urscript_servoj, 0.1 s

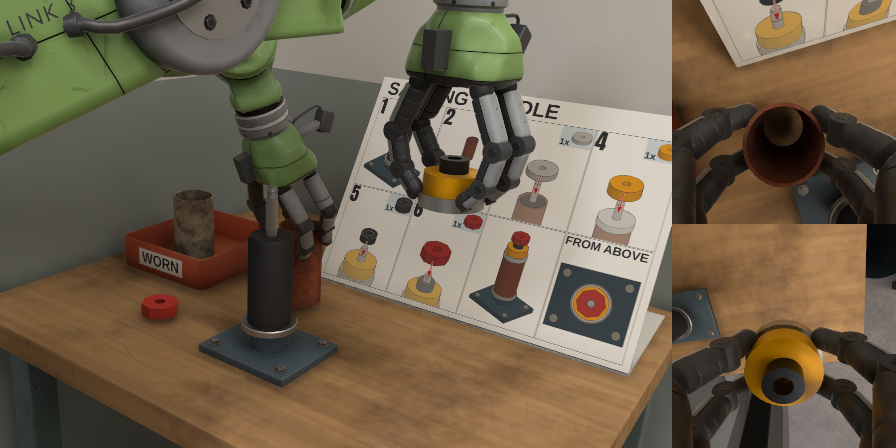R joints 17 7 90 16 120 148 -150, 542 -340 1093, 0 0 -100, -29 -96 0, 37, tips 19 -26 145, 18 27 146, -18 25 145, -18 -26 146. L joints -27 46 23 21 23 -81 113, 695 -112 954, 32 -16 -93, -45 -89 0, 36, tips 19 25 146, 18 -26 146, -18 -27 146, -18 27 146. Torso joints 788. Camera -69 -513 1268, 86 40 -32, 43 -90 5
servoj([0.2956, 0.1245, 1.5647, 0.2771, 2.0914, 2.5769, -2.6235]) # right
rq_move(181) # right
set_thumb([0.019, -0.026, 0.145]) # right
set_index([0.018, 0.027, 0.146]) # right
set_middle([-0.018, 0.025, 0.145]) # right
set_ring([-0.018, -0.026, 0.146]) # right
servoj([-0.4670, 0.8008, 0.3953, 0.3687, 0.4045, -1.4185, 1.9795]) # left
rq_move(183) # left
set_thumb([0.019, 0.025, 0.146]) # left
set_index([0.018, -0.026, 0.146]) # left
set_middle([-0.018, -0.027, 0.146]) # left
set_ring([-0.018, 0.027, 0.146]) # left
set_torso([0.788])

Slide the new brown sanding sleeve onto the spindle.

servoj([0.2958, 0.1135, 1.5634, 0.2862, 2.0996, 2.5670, -2.6154]) # right
rq_move(212) # right
set_thumb([0.017, -0.003, 0.137]) # right
set_index([0.023, -0.008, 0.131]) # right
set_middle([-0.013, -0.007, 0.132]) # right
set_ring([-0.013, 0.008, 0.131]) # right
servoj([-0.4701, 0.7649, 0.4787, 0.4511, 0.4651, -1.5803, 2.0450]) # left
rq_move(213) # left
set_thumb([0.019, 0.015, 0.143]) # left
set_index([0.018, -0.011, 0.141]) # left
set_middle([-0.018, -0.010, 0.141]) # left
set_ring([-0.018, 0.009, 0.141]) # left
set_torso([0.792])
